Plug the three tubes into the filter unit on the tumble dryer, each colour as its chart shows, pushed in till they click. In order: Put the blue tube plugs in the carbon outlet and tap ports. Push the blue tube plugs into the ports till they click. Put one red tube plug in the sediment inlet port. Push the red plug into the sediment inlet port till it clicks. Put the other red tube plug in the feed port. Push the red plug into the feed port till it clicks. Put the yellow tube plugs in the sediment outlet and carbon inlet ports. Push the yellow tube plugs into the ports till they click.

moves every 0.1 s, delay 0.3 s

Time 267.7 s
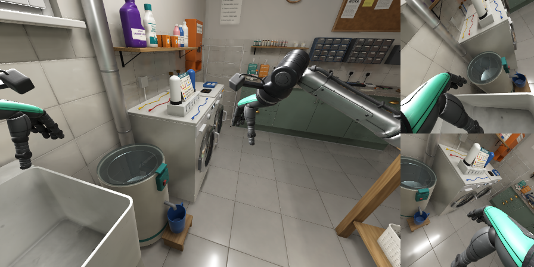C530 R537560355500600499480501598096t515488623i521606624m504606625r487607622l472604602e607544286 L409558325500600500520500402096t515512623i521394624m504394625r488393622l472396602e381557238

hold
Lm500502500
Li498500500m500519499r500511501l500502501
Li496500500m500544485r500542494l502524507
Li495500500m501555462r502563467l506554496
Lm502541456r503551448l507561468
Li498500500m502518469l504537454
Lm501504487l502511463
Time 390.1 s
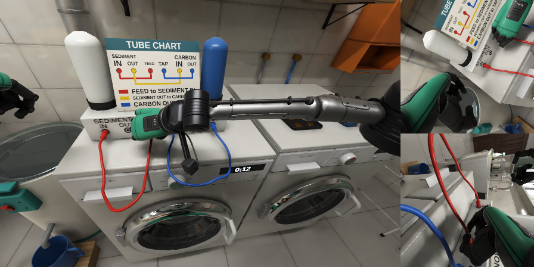C538 R470575337486570570402500480000t519535605i519552606m507545563r490543556l478542551e582527297 L416547306475597507476501403017t517475607i517430608m506456574r490460566l479460559e376527214

R501499510
R502500510
R501500510
R499500510
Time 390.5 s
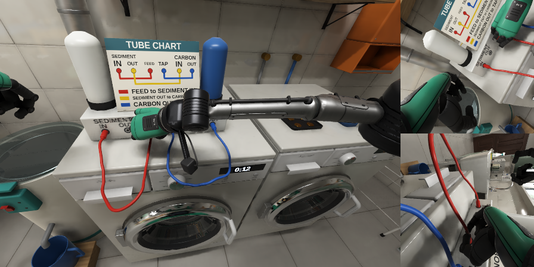C538 R470574338486570570402500480000t519535605i519552606m507545563r490543556l478542551e582527297 L416547306475597507476501403017t517475607i517430608m506456574r490460566l479460559e376527214

hold
hold
hold
R500500509t500510497i502492497r500499501 Lt499506500i499494500
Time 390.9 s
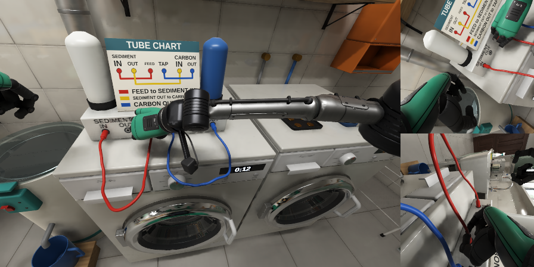C538 R470574338486570570402500480000t519535605i519552606m507545563r490543556l478542551e582527297 L416547306475597507476501403017t517475607i517430608m506456574r490460566l479460559e376527214

R500500507t499502500i500502500m500499505l501498502 L499501503500499499500t498512503i498489503
R501501505t498493502i498513501m500499509r500499505l500499504 L499501503500499498500t497515511i498485512
R501501502t498489503i498517502m500499506r500498506l500498505 L499501504499499498500t499515515i499484517
R501500498t498488503i498517502l500499504 L499501503500498498500t501514513i500488512
R501498492499501500500t499494501i499508501m499500504r500500502l501500502 L499500502500498497500t502511507
R502493490498503502500t500499499i500502499r500500502l501500502 L498499502500497495500i500496501
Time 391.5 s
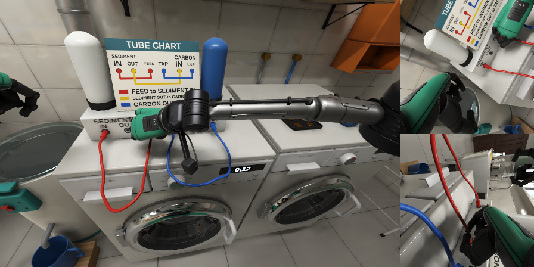C538 R471575338486570570402500481009t518530606i518563607m507544570r490542560l478540555e582528296 L416547307477597506478501403041t514491617i514413620m506456574r490460566l479460559e376527213

R502488491496505504500t500498499i500501499 L498499505500495493500t499502501
R502483492493509507500t499492500i499507500m500500501r500500502l500500502 L497500508501493490500t499501500
R504478493491512509500t497487507i498512507r500500502l500500502 L496500509501492488500
R508478493491513510500t498485513i498516516 L496500508501492488500
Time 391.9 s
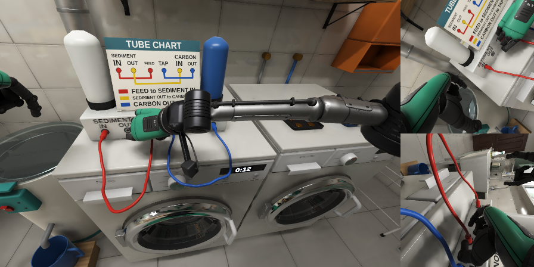C538 R471573335487571569401498484018t517524607i517570608m506543574r490541563l479539557e584528295 L416547308482598505481502402055t516501624i515405625m506456574r490460566l479460559e376527214

R514480495490514510500t499485516i499514516 L496499507501493489500
R522484497490514510500t501487510i500512509r500499501 L497499506500494491500
R527487499490514510500t501493505e526501487 L498500506500495493500
R530490500490514510500t501497501e526501485 L499500506501495493500
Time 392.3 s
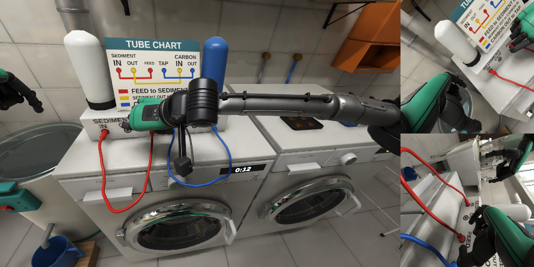C538 R475564331488579560402482505045t515507620i515589623m506543574r490541565l479539560e588528294 L415548312500600505494505400056t515502624i515404625m506456574r490460566l479460559e376528213

R531490501490514510500t499498500e527502483 L498500505501495493500
R531490500490513510500 L497499504500495493500
R531490500490513510500t499499500 L498499504500496493500
R531491500490514510500 L498500505500496494500
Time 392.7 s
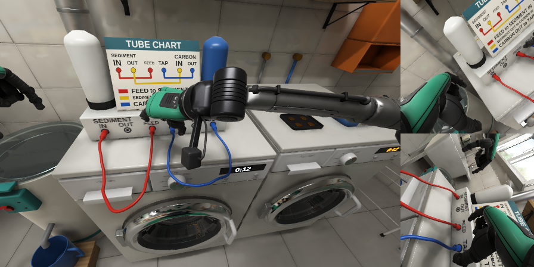C538 R487559330487585551409469528055t516499624i515595625m506543574r490540566l479539560e599529287 L414548314510599506502505400056t515502624i515404625m506456574r490460566l479460559e376528213

R532491501490514510500 L498500505500495494500
R531490501490514510500 L498500505501495493500
R531490500490514510500 L498500504501496493500
R531490500490514509500 L497500504500496493500
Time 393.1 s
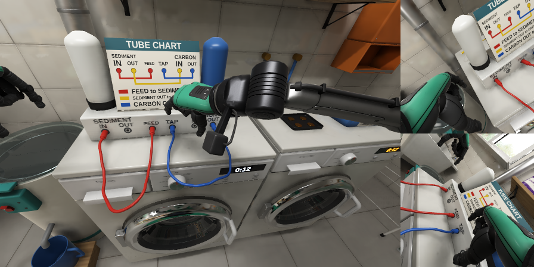C538 R500556330483589541422462550056t515498624i515595625m506543574r490540566l479539560e610531278 L414548316519598506509505401056t515502624i515404625m506456574r490460566l479460559e376529214

R531491501490514510500 L498499505500495493500
R530492503490513510500 L498500505501495493500
R530493506489513510500 L498500505501495494500
R529495511489514510500 L497500505500495493500
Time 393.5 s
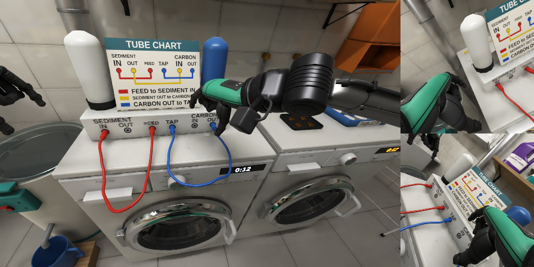C538 R511552330478592533438460568056t515498624i515595625m506543574r490540566l479539560e618532269 L413548318528596508515504401056t515502624i515404625m506456574r490460566l479460559e376529214

R528497515490514510500 L498500505500495493500
R527498518490514510500 L498500505500495493500
R527498519490514510500 L498500505501495493500
R526498519490514510500 L498500505501495492500e499499498
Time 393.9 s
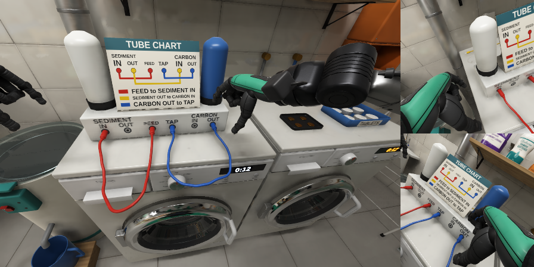C538 R525550334468592524462464585056t515498624i515595625m506543574r490540566l479539560e622534261 L413548321537592511524502403056t515502624i515404625m506456574r490460566l479460559e376530214

R526498519490514510500 L497500505500495492500e499499499
R526498518490513510500 L497499505500495493500e499499500
R527499518490513510500 L498500506500496493500
R527498519491514510500 L498500506501495493500
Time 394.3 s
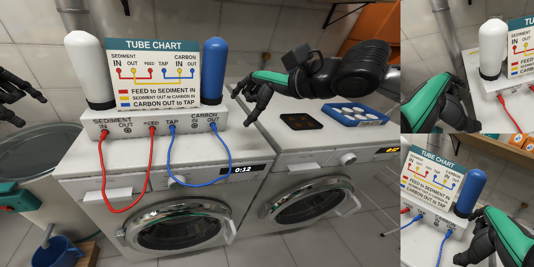C538 R534549341460590519482472594056t515498624i515595625m506543574r490540566l479539560e624534257 L412548323545588514530500405056t515502624i515404625m506456574r490460566l479460559e376530213

R526498519490514509500 L498500505501495493500
R526498518490514509500 L498500504501495493500
R526498518491514510500 L497500505500495492500
R525499517491514510500 L498500505500495493500
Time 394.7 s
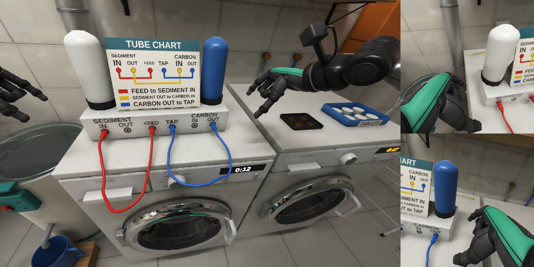C538 R547548349449585514507488599056t515498624i515595625m506543574r490540566l479539560e624534256 L411548326554582519537497407056t515502624i515404625m506456574r490460566l479460559e376530213

R523498516491512509500 L498499505500496494500
R518498512493509507500 L499500503500497495500
R512499508496506504500 L499500502500498496500
R505500504
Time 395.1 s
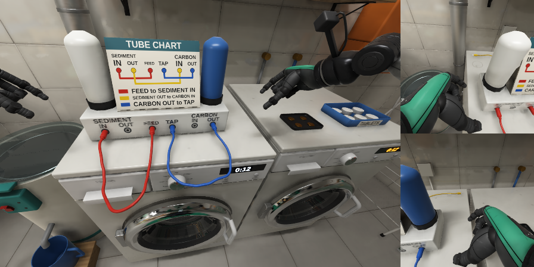C538 R556548355440579514525502597056t515498624i515595625m506543574r490540566l479539560e624534257 L411547328560577522542493410056t515502624i515404625m506456574r490460566l479460559e376531213

R501500501500501500500
hold
hold
B501500500
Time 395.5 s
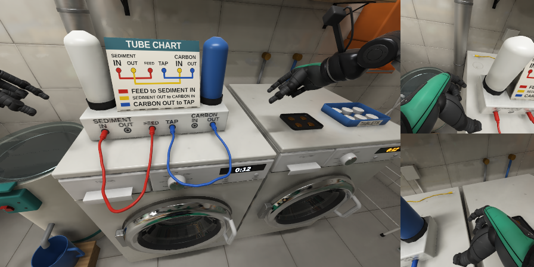C538 R560547359437577514532508594056t515498624i515595625m506543574r490540566l479539560e624534258 L411547329563574524544491411056t515502624i515404625m506456574r490460566l479460559e376531213

B504501500
B510503500
B518505500
L499501502500499500500 B525506500
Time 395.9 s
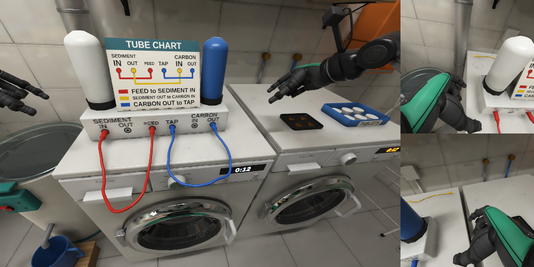C538 R560547359437577515532508594056t515498624i515595625m506543574r490540566l479539560e624535258 L411547329563574524544491411056t515502624i515404625m506456574r490460566l479460559e376531214

R499501503499500500500 L499502503 B530508500
L500501502500500500500 B533509500
B536509500
B536509500
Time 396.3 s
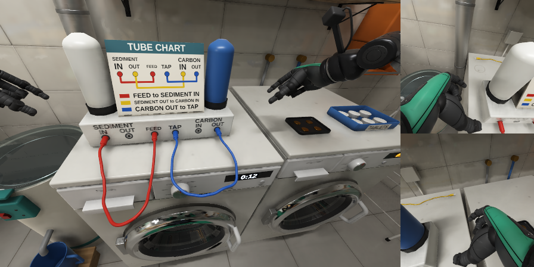C538 R560547359437577515532508594056t515498624i515595625m506543574r490540566l479539560e624534258 L411547329562574524545491411056t515502624i515404625m506456574r490460566l479460559e376531213

L500499500 B534509500
B531508500
B526507500
B520505500
